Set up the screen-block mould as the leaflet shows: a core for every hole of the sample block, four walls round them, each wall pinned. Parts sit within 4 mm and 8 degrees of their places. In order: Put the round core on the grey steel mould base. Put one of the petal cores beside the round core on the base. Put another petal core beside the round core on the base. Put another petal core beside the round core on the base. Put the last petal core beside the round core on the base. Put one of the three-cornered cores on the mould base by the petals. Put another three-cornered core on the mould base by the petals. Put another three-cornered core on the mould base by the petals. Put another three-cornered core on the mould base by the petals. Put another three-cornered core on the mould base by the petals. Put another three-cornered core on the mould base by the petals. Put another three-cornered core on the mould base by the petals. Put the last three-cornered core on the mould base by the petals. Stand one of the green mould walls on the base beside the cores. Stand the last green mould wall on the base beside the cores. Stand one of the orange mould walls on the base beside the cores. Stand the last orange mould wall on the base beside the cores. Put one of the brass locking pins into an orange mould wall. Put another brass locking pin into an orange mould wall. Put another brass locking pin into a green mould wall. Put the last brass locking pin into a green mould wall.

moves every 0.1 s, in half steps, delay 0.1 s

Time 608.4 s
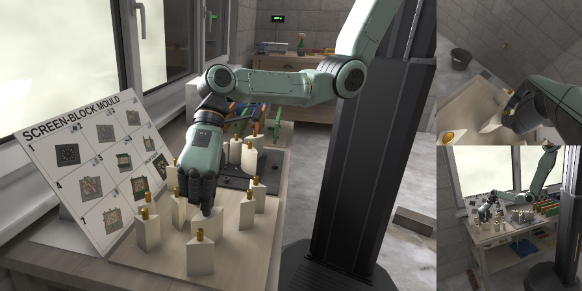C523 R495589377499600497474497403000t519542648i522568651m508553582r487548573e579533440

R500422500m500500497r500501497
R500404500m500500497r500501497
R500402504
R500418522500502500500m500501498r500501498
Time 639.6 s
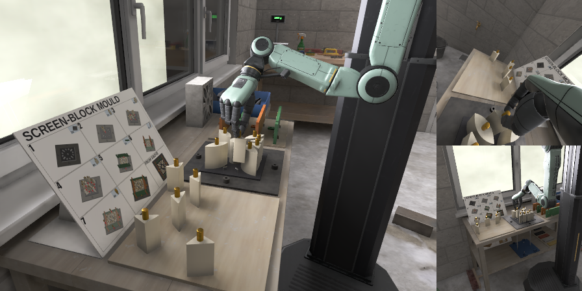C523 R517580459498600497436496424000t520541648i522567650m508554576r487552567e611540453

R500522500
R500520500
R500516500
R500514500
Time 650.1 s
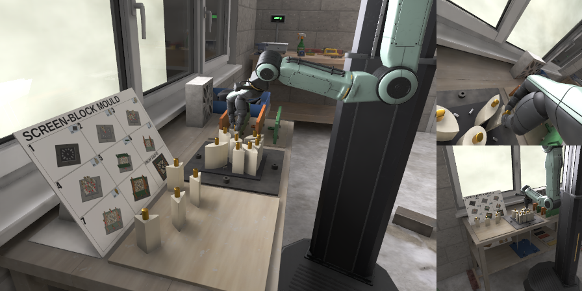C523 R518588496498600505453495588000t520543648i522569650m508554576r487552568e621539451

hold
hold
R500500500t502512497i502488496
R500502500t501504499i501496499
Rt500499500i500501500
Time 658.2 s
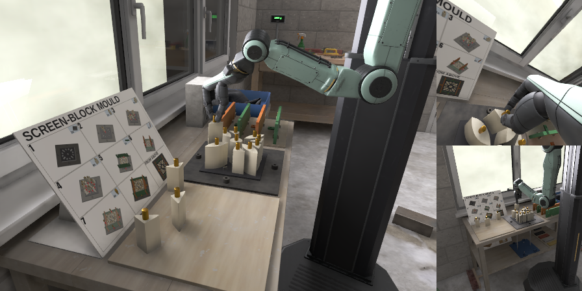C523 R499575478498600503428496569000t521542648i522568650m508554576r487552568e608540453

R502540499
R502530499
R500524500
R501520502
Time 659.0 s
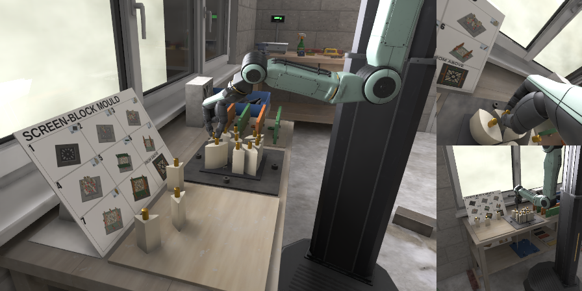C523 R499588478498600503428496569000t521542648i522569650m508554576r487552568e611540453

hold
R500500500t501508497i501492497
R500502500t500499500i500499500
Ri500501500
R500498500
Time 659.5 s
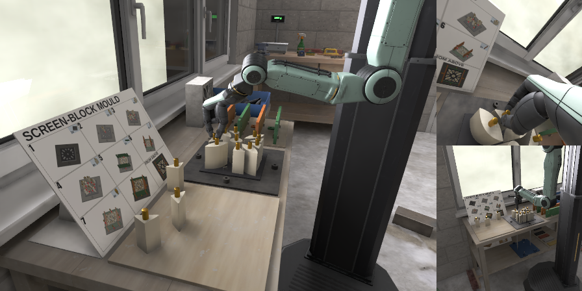C523 R499589478498600503428496569002t521541648i522570650m508554576r487552568e611540453

R500486500t500500499i500501500
R499470498t500499500
R495452489500496500500t500495500i499505500m500500501r500500501
R492446475499492498500i499506499m500501504r500498505
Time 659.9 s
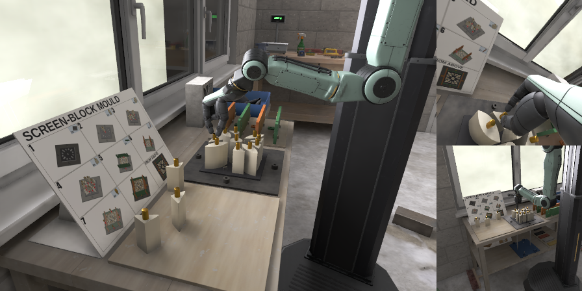C523 R499584478498600503428496569003t521540648i522571650m508554576r487552568e611540453

R483458444499482498500t499497500m500499508r500499506
R471474412500468500500i499502500m500499505r500499506
R464488389500456500500m500499507r500499506
R459498378500450500500m500498505r500498505
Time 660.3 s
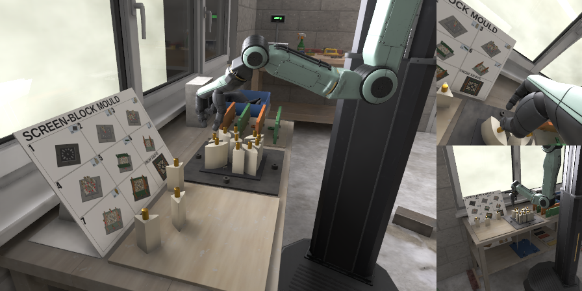C523 R494576463497600503416496555010t520536648i521577650m508553583r487550575e608540453

R458504376498446501500m500499505r500499504
R460504376497444499500m500500503
R460504376497446499500
R457502375496446502500
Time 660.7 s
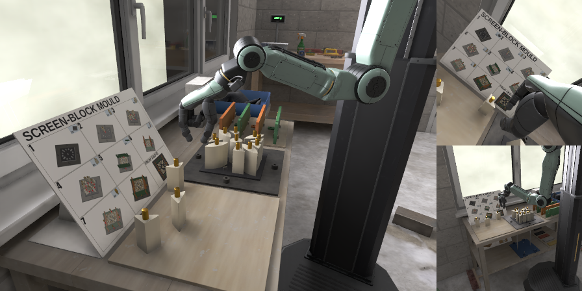C523 R485576436497600503402497517009t520536648i521577650m508552589r487549580e601539451

R457504375496444502500
R459504374496444500500
R460502376496446500500
R458502376496446502500
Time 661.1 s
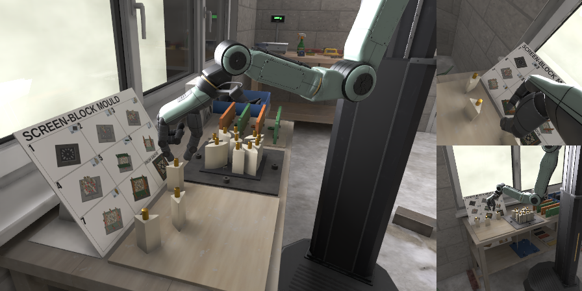C523 R476577408497600501403497476009t520536648i521577650m508552589r487549580e588536446

R460502380498446501500
R462502386497450499500
R467502403496458500500
R474500424496468502500
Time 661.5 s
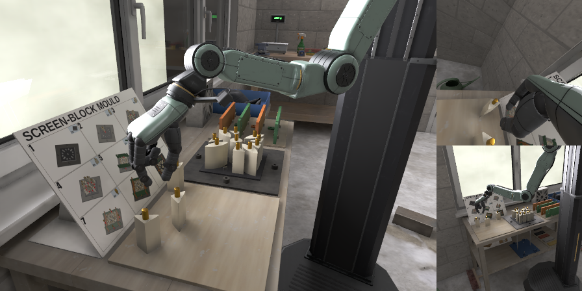C523 R467578382498600499420498441009t520536648i521577650m508552589r487549580e572530437

R483500451496478502500
R490500472498486501500
R497500488498494501500
R498498496
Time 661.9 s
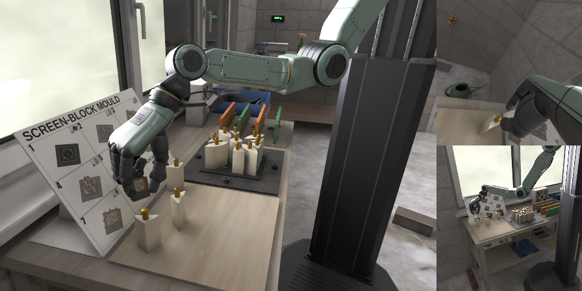C523 R464578372498600498429497429009t520536648i521577650m508552589r487549580e563524432

hold
hold
R501514502
R501528502
R500544500
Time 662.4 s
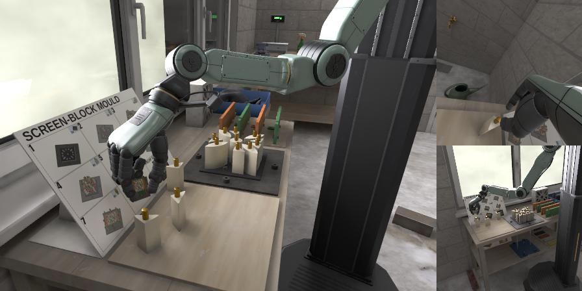C523 R464579372497600498429497429009t520536648i521577650m508552589r487549580e563524432

R500550500i500498500
R500542500t500504500i501495500
R501526502
R501512502i501495500
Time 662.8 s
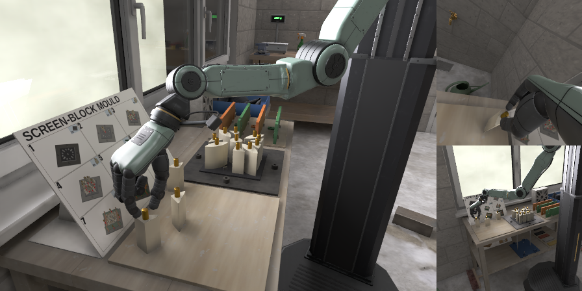C523 R464589372498600498429497429008t520537648i521575650m508552589r487549580e562524432

Rt499503500i500495500
R500500500t499503500i500495500
Rt500504500i500499500
Rt501505499i501494498m500500499r500500499
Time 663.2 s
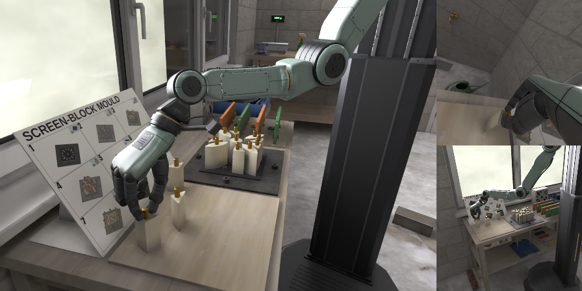C523 R464590373497600497429496429001t519540649i521570651m508552589r487549580e562524432

Rt501511496i502487495m500500496r500500496
Rt502516494i503481493
Ri503483493m500500496r500500496
Rt502517495i503483494m500500496r500500497
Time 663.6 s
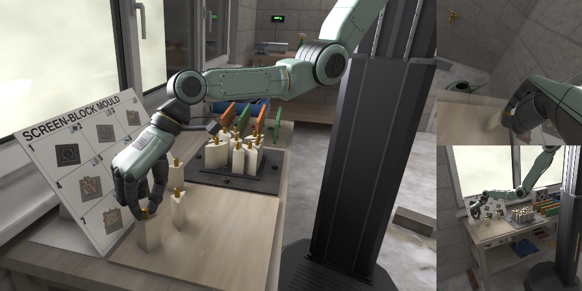C523 R464590373497600498429496429000t520542648i522568650m508552586r487549576e562524432

Rm500500496r500500497
Rm500500496r500500497
Rm500500496r500501497
R500498500
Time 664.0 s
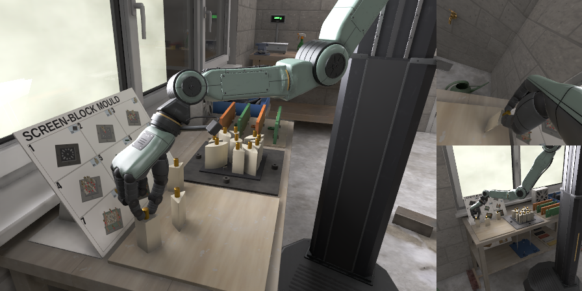C523 R464590373497600497429496429000t520542648i522568650m508553581r487549573e562524432

R500488500m500500497r500501497
R500472500
R500448500m500501498r500501498
R500426500
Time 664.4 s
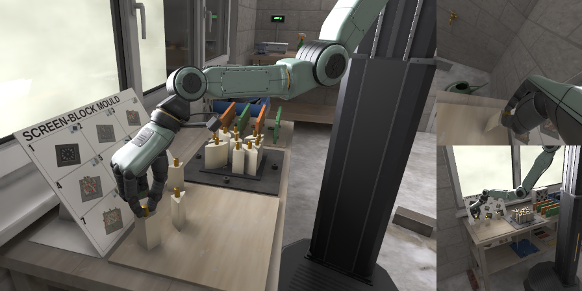C523 R464587373497600497429496429000t520542648i522568650m508553577r487550569e562524432

R500408500m500501499r500502499
R501402502
R505416517
R513438540501504497500
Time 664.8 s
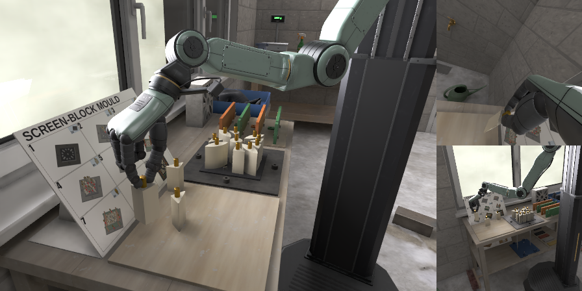C523 R464569373497600497429496429000t519542648i522568650m508554576r487552568e563524432

R522462573499514498500
R530480600500524500500
R539494616499532498500
R541498622499540498500
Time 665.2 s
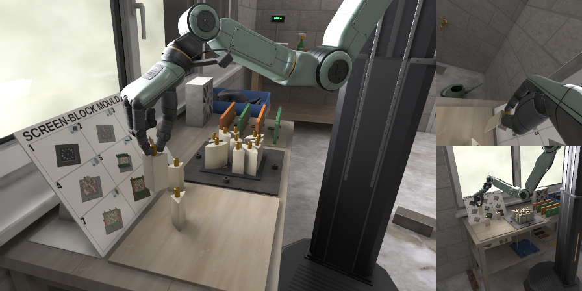C523 R468560387496600497423495437000t519542648i522568650m508554576r487552568e569529438

R540500624502542499500
R540500624502542499500
R540502624502542499500
R540502624502542499500
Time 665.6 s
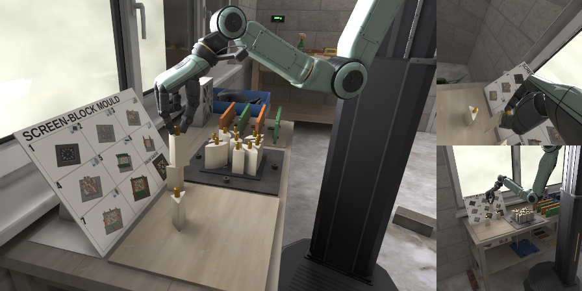C523 R477559414495600497407495463000t519542648i522568650m508554576r487552568e585536447

R541500626502542499500
R541500626502544499500
R541502626502544499500
R540502624502542499500
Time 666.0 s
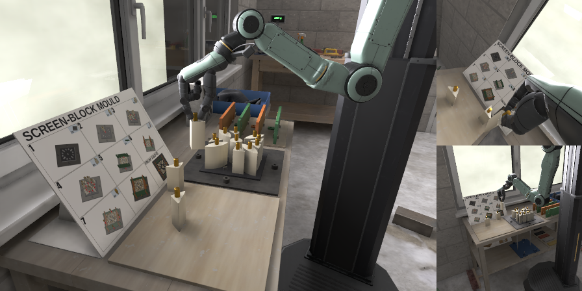C523 R486559442495600498400494495000t519542648i522568650m508554576r487552568e598539452

R540500624502540499500
R540500624504538498500
R536506615504526498500
R532512600
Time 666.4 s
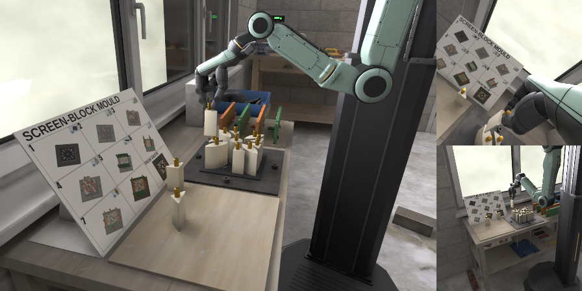C523 R495559469494600500403495524000t519542648i522568650m508554576r487552568e606539454

R524522577502504499500
R516530552
R510530528
R505524511
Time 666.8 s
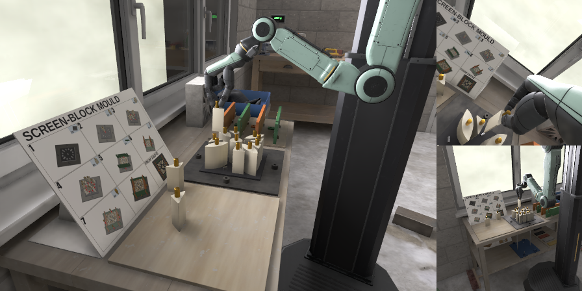C523 R500564486495600500405495529000t519542648i522568650m508554576r487552568e609540454

R501512502
hold
hold
hold
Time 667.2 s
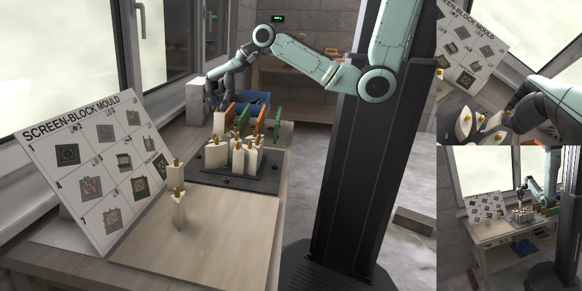C523 R501567487495600501405495529000t519542648i522568650m508554576r487552568e610540454

R500508500502502499500t504517494
R500518500502506499500
R499536498502510499500
R499550498504510498500
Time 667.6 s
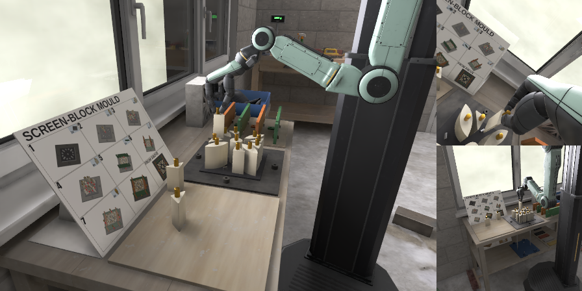C523 R501570487495600502406495532000t520542648i522568650m508554576r487552568e611540453

R501556497502506499500
R501552497
R502542499
R501530502
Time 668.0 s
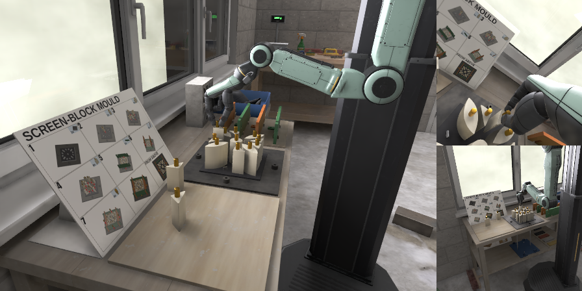C523 R501582487497600503407496536000t520542648i522568650m508554576r487552568e613540452

R501522502
R500520500
R500516500
R500514500
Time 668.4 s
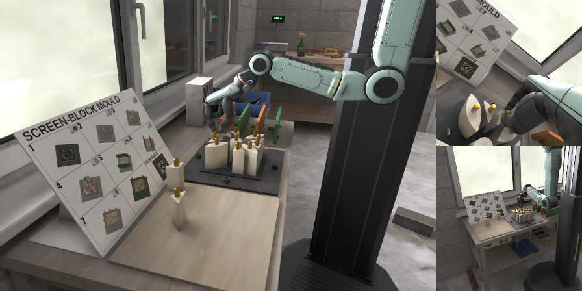C523 R501587487496600503407495536000t520542648i522568650m508554576r487552568e614540452

hold
hold
Rt502516494
hold
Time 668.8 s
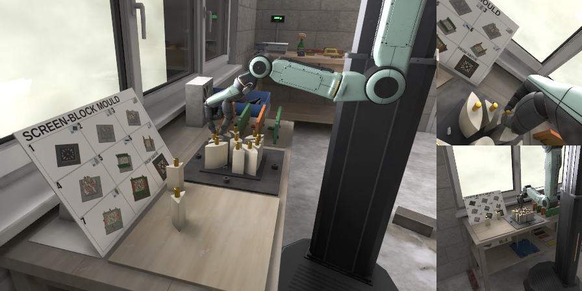C523 R501588487496600503407495536000t520542648i522568650m508554576r487552568e615540452

R500500500t501512496i502487495
R500502500t501504499i501496499
Rt501500500i500501500
hold
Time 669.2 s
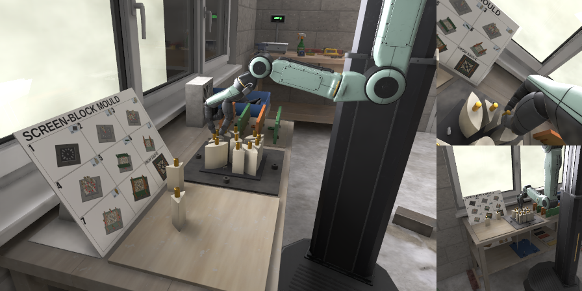C523 R501589487496600503407495536001t520541648i522568650m508554576r487552568e615540452

R500498500t500499500i500501500
R500486500
R499472498t500497500i500502500
R497456493500498500500t500494500i499507499m500499503r500498503
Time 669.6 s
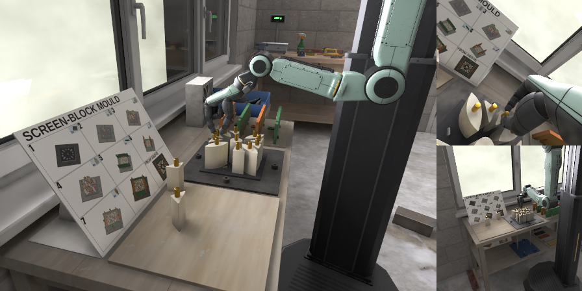C523 R501587487496600503407495536003t520539648i522570651m508554576r487552568e615540452

R490448482500494500500m500497505r500497507
R477456456500482500500t499498500i499504500m500499509r500497508
R463472429499470498500t499501500m499501506r500499507
R452488407499460498500m500500504r500499505
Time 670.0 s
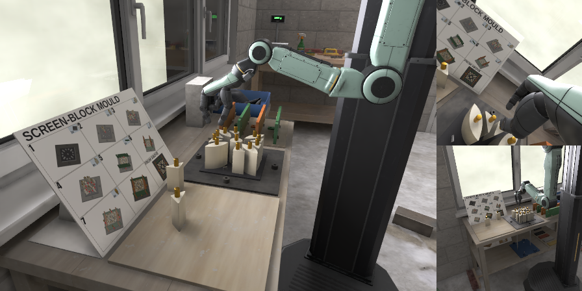C523 R497577480496600503404495527011t520535648i521577650m509552583r487549575e612540453

R444500394497456499500m500500503
R443506387497454499500m500500503r500500502
R443506387497452499500m500500503
R445504391496454500500
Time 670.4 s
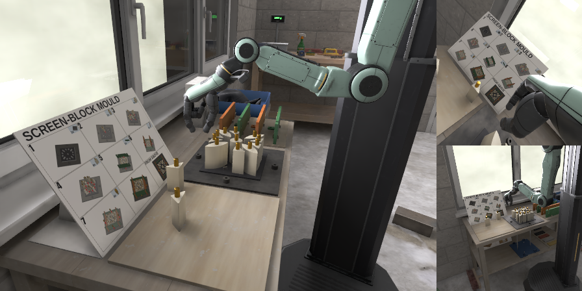C523 R485577457496600502400496494010t519536648i521577650m508552588r487548579e603539454

R448504398496458500500m500500502
R456504417498464501500
R465504434498472501500
R479502455496480502500
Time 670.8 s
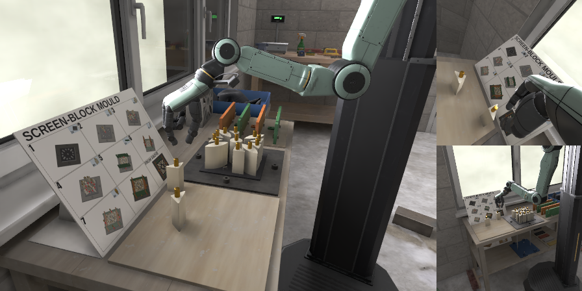C523 R475578437497600500406497465009t519536648i521577650m508552590r487549580e589537453

R486500473496488502500
R495500487
hold
R500502500500500500500
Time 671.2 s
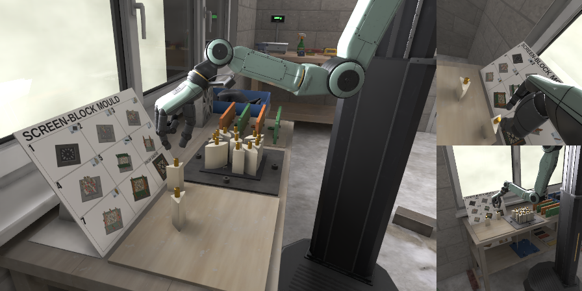C523 R472578431496600499409496458009t519536648i521577650m508552590r487549580e584536452

hold
R500502500
R501512502
R501526502
R501542502
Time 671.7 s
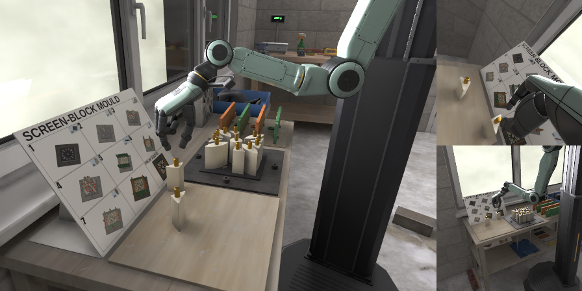C523 R472579431496600499409496458009t519536648i521577650m508552590r487549580e584536452

R500550500t500501500i500498500
R500542500500500500500t500504500i500495500
R500526500i500495500
R500512500t500504500i501494500
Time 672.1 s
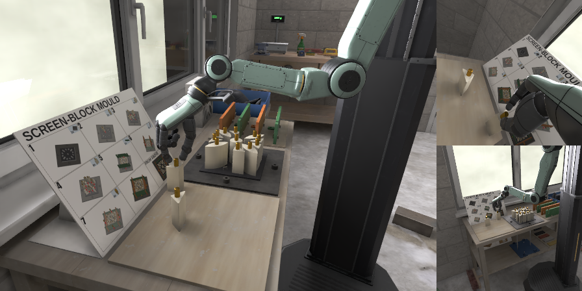C523 R472589431497600499409497458007t520537648i521575650m508552590r487549580e585536452

R502502499t500504500i501494500
Ri501494500
Ri500496499
Rt501509497i502490496m500500497r500500498
